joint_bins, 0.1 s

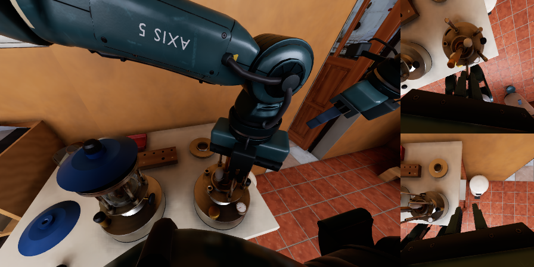R joints 104 100 -66 130 -75 95 18, 318 -379 291, 41 11 -90, 26 -96 0, 25. L joints 131 -9 -97 99 -51 73 63, 251 -132 239, 1 -1 -100, -60 -80 0, 7. Torso joints 350. Base. Camera 112 -20 488, 75 -18 -64, -23 -97 0

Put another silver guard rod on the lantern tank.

128 128 128 128 128 128 128 57 128 128 127 128 127 127 128 0 128 128 128 128
